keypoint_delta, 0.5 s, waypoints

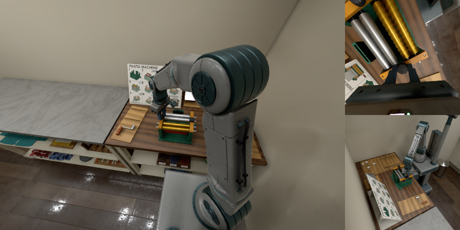R -61 513 438, 0 100 0, -53 0 -85, 29. Base. Camera 657, 0 75 66, 100 0 0

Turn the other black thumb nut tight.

R500499500505500509494500492 B500500500
